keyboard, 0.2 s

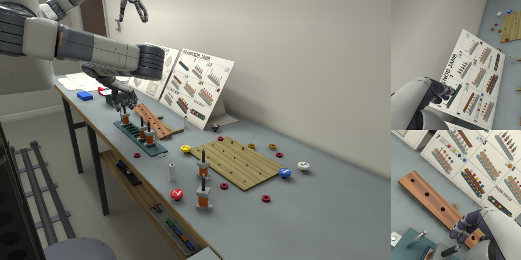R -307 413 1130, -1 100 2, 81 0 58, 41, tips 15 19 124, 24 75 125, 6 75 125, -10 41 64, -22 39 58. L -299 76 1420, 0 100 0, -97 0 24, 96, tips 15 12 123, 21 -106 124, 4 -106 125, -13 -107 122, -28 -104 102. Base. Camera 509, 0 42 91, 100 1 0

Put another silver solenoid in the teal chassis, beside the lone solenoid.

R> d18 r25 s22 q4 little 0 0 1
